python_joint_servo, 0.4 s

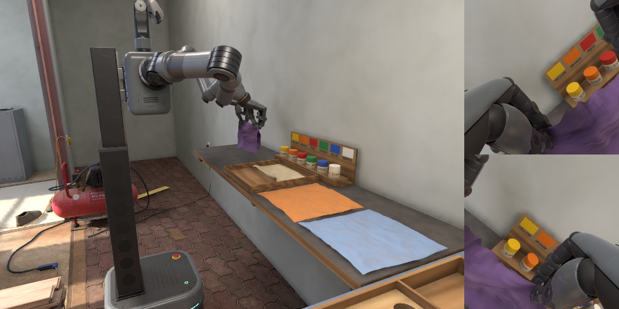R joints 64 79 -85 137 24 -66 93, 520 -150 1012, 14 -1 -99, 99 1 14, 0, tips 17 40 124, 24 53 124, 6 50 126, -14 43 56. L joints 102 55 -117 128 29 -58 115, 529 16 1012, 15 -3 -99, -98 15 -15, 0, tips 16 -37 124, 24 -53 126, 6 -51 125, -14 -43 56. Torso joints 711. Base. Camera -104 -1340 1218, 37 90 -25, 92 -39 -1
right.servo_j([1.115, 1.378, -1.481, 2.399, 0.427, -1.146, 1.622])
right.gripper.move(0.000)
right.move_thumb(0.017, 0.040, 0.124)
right.move_index(0.024, 0.053, 0.124)
right.move_middle(0.006, 0.050, 0.126)
right.move_ring(-0.014, 0.043, 0.056)
left.servo_j([1.781, 0.952, -2.038, 2.240, 0.512, -1.017, 2.006])
left.gripper.move(0.000)
left.move_thumb(0.016, -0.037, 0.124)
left.move_index(0.024, -0.053, 0.126)
left.move_middle(0.006, -0.051, 0.125)
left.move_ring(-0.014, -0.043, 0.056)
torso.move(0.711)
base.move(0.000, 0.000, 0.000)

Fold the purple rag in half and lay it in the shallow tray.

right.servo_j([1.045, 1.594, -1.488, 2.429, 0.354, -0.932, 1.573])
right.move_thumb(0.020, 0.061, 0.116)
right.move_index(0.023, 0.044, 0.121)
right.move_middle(0.006, 0.039, 0.120)
right.move_ring(-0.013, 0.043, 0.056)
left.servo_j([1.800, 0.755, -1.980, 2.188, 0.583, -1.147, 2.105])
left.move_thumb(0.020, -0.061, 0.115)
left.move_index(0.023, -0.039, 0.120)
left.move_middle(0.006, -0.042, 0.120)
left.move_ring(-0.013, -0.043, 0.056)
torso.move(0.710)
base.move(0.000, 0.000, 0.001)
